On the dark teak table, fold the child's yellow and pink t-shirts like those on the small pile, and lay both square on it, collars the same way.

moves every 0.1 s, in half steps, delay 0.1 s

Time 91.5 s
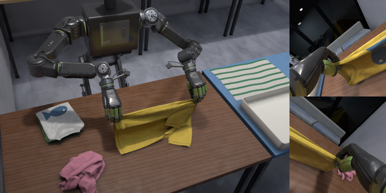C543 R486750482510596475534474410002t516542623i521559625m504558625r488554622l472557609e395708521 L578748516514591462468540586003t516460623i520442625m504441625r488446622l473444610e588744620

R487534533 L487532536497500500500
R484534533503500500500 L486532535
R484534533504500502500 L486534535
R487536533 L487534533
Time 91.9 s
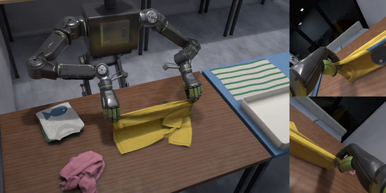C543 R483758489509597477534476409002t515542623i521559625m504558625r488554622l472557609e392712522 L575756523514591461468542585003t516460623i520442625m504441625r488446622l473444610e587747630

R487536533503500500500 L488534535
R484534533503500500500 L487534536e501498540
R484532533501500501500 L486534538e500496541
R486532535503500503500 L486532535
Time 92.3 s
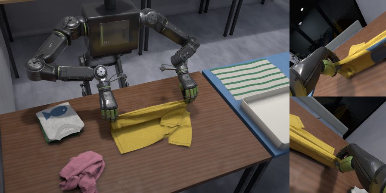C543 R480766496508597479535478409002t515542623i521559625m504558625r488554622l472557609e390716523 L572764531515591461468542585003t516460623i520442625m504441625r488446622l473444610e587747638

R487534536504500502500 L487532536499500499500
R486532535 L486532538
R483530537503500500500 L486530538
R484528539 L486526538
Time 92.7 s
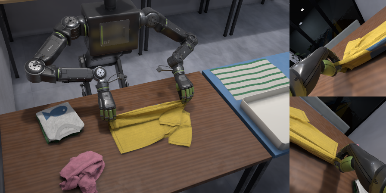C543 R477773504507598481535480408002t515542623i521559625m504558625r488554622l472557609e389720524 L569771539515591460468542585003t516460623i520442625m504441625r488446622l473444610e586747647

R484528539501500501500 L485526540
R484524536503502503500 L484524539
R487520533 L487520533
R490514525e500502500 L490514525
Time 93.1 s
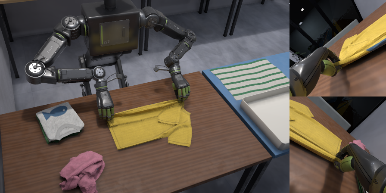C543 R474779512506598483534482408002t515542623i521559625m504558625r488554622l472557609e387724526 L566777547515591460469543585003t516460623i520442625m504441625r488446622l473444610e584747656

R492510518e500488494 L493510520
R494504508e503486494
Re500492497
hold
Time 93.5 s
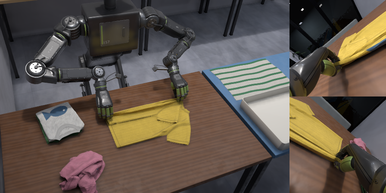C543 R473781515506598483534482408002t515542623i521559625m504558624r488554622l472557609e388723525 L565779550515591460469543585003t516460623i520442625m504441625r488446622l473444610e583746659

hold
hold
L499498501
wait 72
Lt500494498
Rt500501499i500498499m500501500r499503500l500503500 Lt500499499i500502499m500499500r500497500l499498500
Rt500493501i500502500m500504501r499508500l500507500 Lt499506501i500497500m500496500r500492500l500494500
Rt500488502i500505501m500506501r500508499 Lt499511502i500494501m500495501r500491500
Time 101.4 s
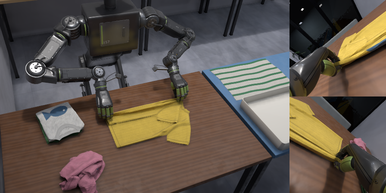C543 R473781515506598483534482408004t516540623i521559625m504560625r487557622l472559609e388723525 L565779550515591460468542585005t516461623i521442625m504440625r488443621l472442610e583746659

Rt499488502i500506501r500508500l500507500 Lt499511502i501493501r500492500l500493500
Rt499493501i500504500l500505500 Lt500507501i501496500l500494500
Lt500502500m500499500
R500498500501500499500r500501500
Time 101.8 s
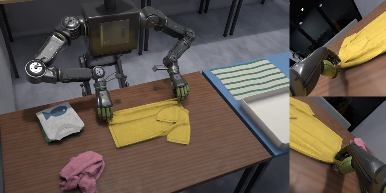C543 R473781515506598483534482408020t515529625i521564625m504564626r487565622l472567609e388723525 L565779550515591460468542585020t515471624i521436625m504436626r488435621l472434610e583746659

Rt500494500i500506500m500506500r500506500l500506500 Lt500506500i500494500m500494500r500494500l500494500
Lm500494500
hold
hold
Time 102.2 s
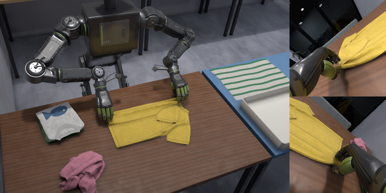C543 R473781515507598484534482408031t515524625i521570625m504570626r487570622l472572609e388722525 L565779550515591460469542585031t515476624i521430625m504430625r488430622l472428610e583746659

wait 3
R499498501501500501500 L500498500501500501500
Rr500501500 L500498500506500503500l500499500
R499498501503498500500 L500498500508500503500
R500498503504498502500l500501500 L499498501511500503500i500499500m500499500r500499500
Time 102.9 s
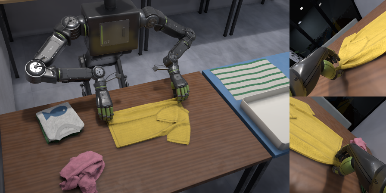C543 R473781515506599484534483408032t515523624i521570625m504570626r487571622l472573609e388722525 L565779550514591462468540586032t515477624i521430625m504430625r488429622l472428610e584745659

R498498504504500502500 L497498503511500503500
R498498504504502502500t500499500i500501500m500501500 L497498503513500505500t500501500
R497498506506500503500 L498498504515500505500
R497498506507500502500 L497498506515500505500
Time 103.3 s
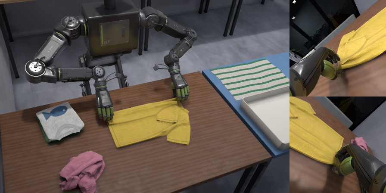C543 R473781516505599487535487407032t515523624i521570625m504571626r487571622l472573609e388722525 L565779550511595470467532589033t515477624i521429625m504429625r488429622l472427610e586744656

R495498507506500500500 L497498506513500505500
R495498507504500502500r500501500 L495498507513500505500l500499500
R495498510508500503500 L497498508514500503500
R495498513508500503500 L497498511515500505500
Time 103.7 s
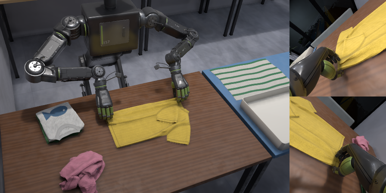C543 R472781518503600492535492407034t514523624i521571625m504571626r487572622l472573609e388721525 L564779552507598482465520592033t515478624i521429625m504429625r488428622l472427610e588743651

R494498514508500503500 L495498513514500506500
R494498514508500503500l500501500 L494498514513500505500m500499500r500499500
R492498515508500503500 L492498515513500505500
R492498518510500505500 L492498518515500505500
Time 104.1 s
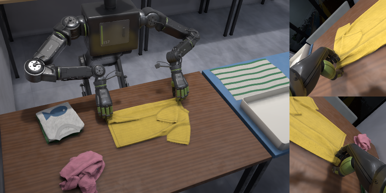C543 R471781521500600499535499406034t514523624i521571625m504571626r487572622l472574609e387720525 L563780555503600492465509593034t515478624i521429625m504429625r488428622l472426610e589741650

R493498520511500503500 L492496518514500503500e510486491
R492500521511500503500 L491498519513500505500e509486495
R489500524511500503500 L490498522514500506500e506490497
R489496526511498503500 L490496525514500506500e504492499
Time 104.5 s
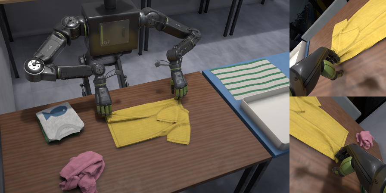C543 R469781525498600506535507406034t514523624i521571625m504571626r487572622l472574609e387719525 L561780559500600501465499594034t515478624i521429625m504428625r488427622l472426610e590739648

R490496525513498505500 L492496524513500505500
R492494521511500506500t501498500i500501500m500501500r500501500l501501500 L492494521513500505500t500501500i500498500m500499500r500499500l500499500
R495486513 L494486514510500502500
R497478506503500500500i500502500m500502500r500502500l500502500 L497478506t500502500m500499500r500499500l500498500
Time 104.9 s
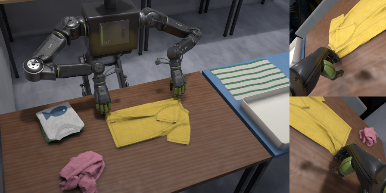C543 R467780530494599515535516408035t515522624i521572625m504572626r487573622l472575609e387718524 L559779565495599512465487593035t515478624i521428625m504428626r488427622l472426610e591738648

R497470503t500499500 L497470503m500499500r500499500
R497466503t500499500i500502500m500502500 L499464501t500502500i499499500m500499500r500499500l500498500
R499466501497500500500 L500464500497500500500
R500468497t500498500r500501500l500501500 L500466497t500502500i500498500m500499500r500499500
